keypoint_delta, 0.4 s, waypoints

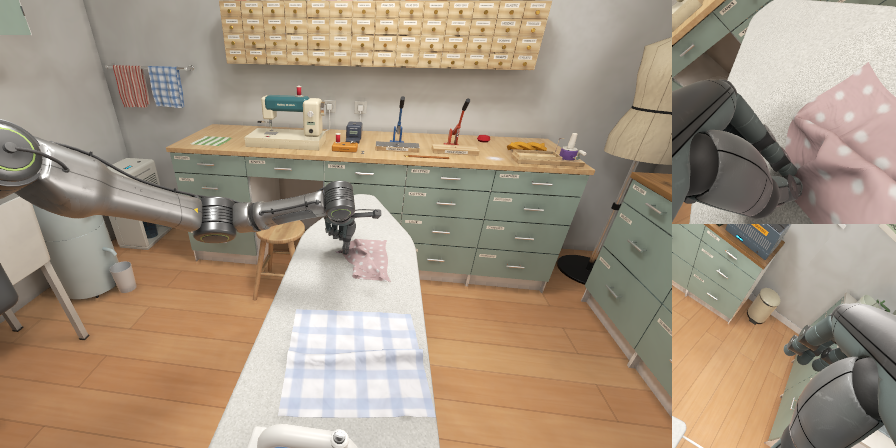R 51 -99 208, 0 100 0, 99 0 -14, 114, tips 18 -13 147, 25 124 148, 5 125 149, -15 125 145, -33 123 122. L 36 571 886, 0 100 2, -4 2 -100, 0, tips 18 -48 148, 19 -64 150, 7 -52 89, -12 -47 79, -26 -47 71. Camera 1469, 0 48 88, 100 -1 0

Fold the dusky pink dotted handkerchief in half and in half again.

R500500501501501500501500500 L500503497498501498498501498t500494499i501508498m500500499r500500499l500500500
